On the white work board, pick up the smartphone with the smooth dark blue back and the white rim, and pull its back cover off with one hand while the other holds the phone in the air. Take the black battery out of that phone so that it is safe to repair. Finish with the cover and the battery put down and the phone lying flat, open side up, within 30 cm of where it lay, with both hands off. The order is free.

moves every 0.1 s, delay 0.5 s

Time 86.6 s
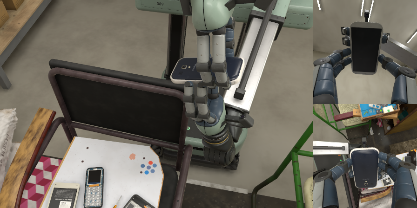C551 R528582337529595486463498407056t500464645i512537646m488537647e512534368 L520590340472404509536498593058t500538645i512463646m488463646e547639356

Lt500502500i500498500m500498500
Lt500504500i500496500m500496500
Lt500503500i500496500m500496500
hold
Lt500502500
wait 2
L500498500499500499500
L500497500499500498500
L500496500499500497500
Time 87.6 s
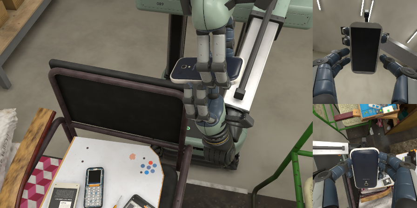C551 R528582337529595486463498407056t500464645i512537646m488537647e512534368 L520590340472404509536498593068t500543645i512458646m488458646e547639356

L500497500499500497500
hold
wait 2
L499498501
Lt500495500i500505500m500505500
L499497501
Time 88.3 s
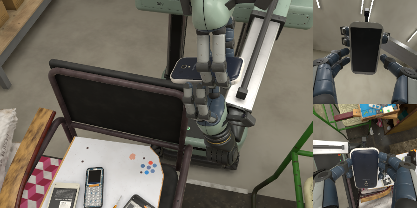C551 R528582337529595486463498407056t500464645i512537646m488537647e512534368 L520589340469405510536499593069t500543645i512458646m488458646e548638355

Lt500495500i500505500m500505500
Lt500495500i500505500m500505500
Lt500500501i500501500m500501500
Lt500490499i500508499m500508499
Lt500479496i500515498m500515498
Lt500471492i500522496m500522496
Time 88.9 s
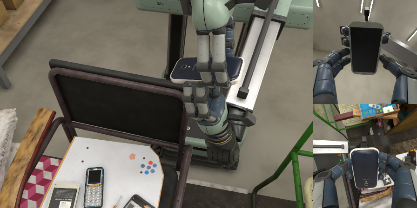C551 R528582337529595486463498407056t500464645i512537646m488537647e512534368 L520589340469406511536499593063t500540645i512461646m488461646e548638355

hold
Lt500471492i500523495m500522495
Lt500472492
hold
hold
Rt500515497i500488498m500488498
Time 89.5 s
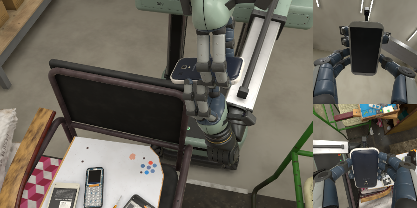C551 R528582337529595486463498407056t500464645i512537646m488537647e512534368 L520588340469406511536499593056t500537645i512463646m488464646e548637355

Rt500499500i500499500m500499500
Rt500498500i500502500m500502500
Rt500496500i500504500m500504500
hold
hold
Rt500498500i500501500m500501500
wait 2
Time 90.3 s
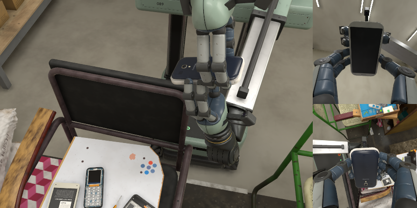C551 R528582337529595486463498407059t500462645i512538646m488538647e512534368 L520589340469406511536499593055t500536645i512463646m488465646e548638355

R500498501500500499500
R500498501500500498500
R499498501
R499498501500501498500
hold
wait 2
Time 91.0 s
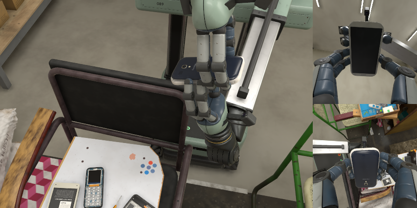C551 R528582337529595486463498407066t500458645i512541646m488541647e512534368 L520589340469406511536499593055t500536645i512463646m488465646e548638355

R500499499
R499498499t500505500i500495500m500495500
hold
Rt500505500i500495500m500495500
Rt500501500i500499500m500499500
Rt500504500i500498500m500497500
